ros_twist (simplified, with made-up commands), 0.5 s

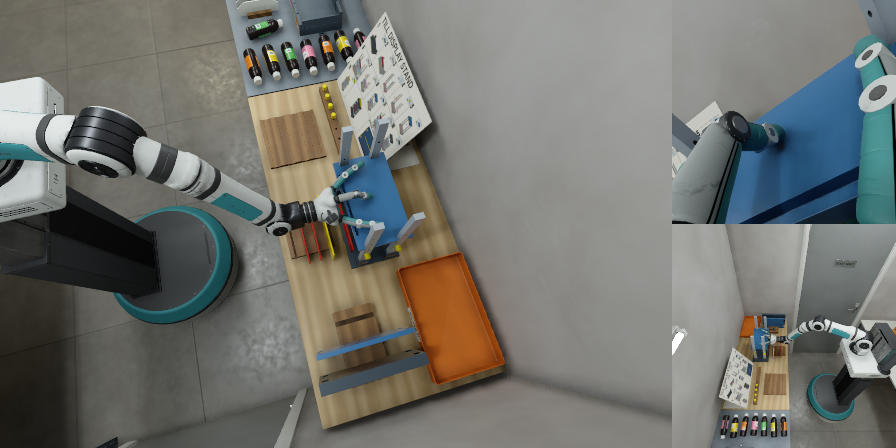R 875 -226 207, 100 -1 1, 1 1 -100, 8, tips 0 -12 143, 89 -29 145, 6 10 143, -7 10 144, -89 -29 145. Base. Camera 677 -525 1026, 11 29 -95, 96 -26 3

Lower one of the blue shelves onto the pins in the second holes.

twist: {linear: {x: 0.000, y: 0.000, z: -0.100}, angular: {x: 0.00, y: 0.00, z: 0.00}}
gripper: {position: 0.004}
thumb: {thumb_x: 0.001, thumb_y: -0.005, thumb_z: 0.005}
index: {index_x: 0.000, index_y: 0.000, index_z: 0.000}
middle: {middle_x: -0.001, middle_y: 0.005, middle_z: 0.003}
ring: {ring_x: 0.001, ring_y: 0.005, ring_z: 0.003}
little: {little_x: 0.000, little_y: 0.000, little_z: 0.000}
cmd_vel: {linear: {x: 0.000, y: 0.000}, angular: {z: 0.000}}
